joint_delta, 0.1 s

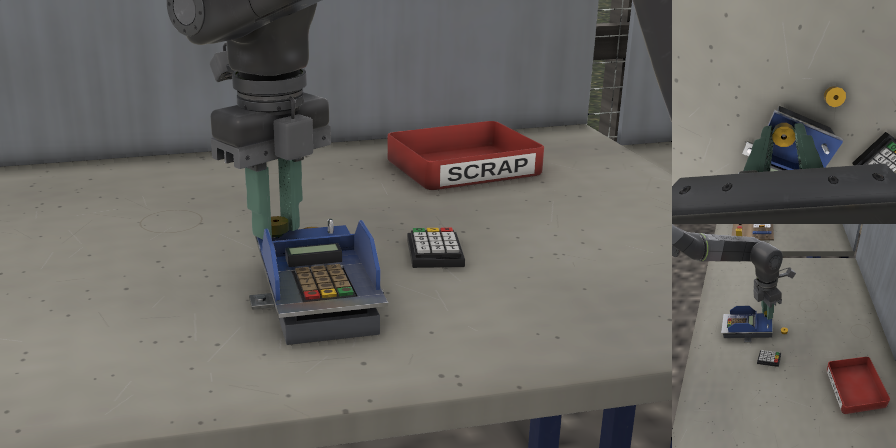R joints -14 42 70 0 68 -170, 625 75 54, 0 0 -100, 7 -100 0, 25. Torso joints 384. Base. Camera -78 519 390, 74 -55 -38, -60 -80 -1

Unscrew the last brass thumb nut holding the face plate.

R500500500500501499515
